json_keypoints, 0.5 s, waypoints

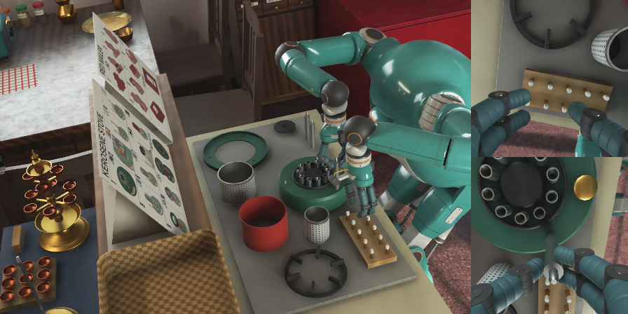R 371 148 170, 0 -1 -100, -100 -8 0, 8, tips 0 -12 145, 12 12 147, -12 14 147. L 400 370 200, -1 0 -100, 14 -99 0, 35, tips 0 27 145, 12 -26 146, -12 -26 147. Base. Camera 892 1426 1245, -14 -79 -60, -96 26 -11
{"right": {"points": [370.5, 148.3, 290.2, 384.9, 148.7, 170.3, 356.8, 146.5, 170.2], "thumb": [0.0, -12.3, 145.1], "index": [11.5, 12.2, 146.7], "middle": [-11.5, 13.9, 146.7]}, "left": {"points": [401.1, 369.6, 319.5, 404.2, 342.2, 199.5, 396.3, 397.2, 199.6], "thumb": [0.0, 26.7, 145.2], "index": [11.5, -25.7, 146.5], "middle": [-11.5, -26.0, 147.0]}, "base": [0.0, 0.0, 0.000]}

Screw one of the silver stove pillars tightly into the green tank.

{"right": {"points": [368.7, 146.9, 291.1, 374.5, 138.7, 171.1, 363.8, 155.5, 171.1], "thumb": [0.0, -4.3, 141.1], "index": [11.5, 4.2, 143.7], "middle": [-11.5, 7.1, 143.8]}, "left": {"points": [401.1, 370.0, 319.5, 404.2, 342.6, 199.5, 396.3, 397.4, 199.6], "thumb": [0.0, 26.6, 145.2], "index": [11.5, -25.6, 146.5], "middle": [-11.5, -26.1, 146.9]}, "base": [-0.1, 0.1, 0.000]}
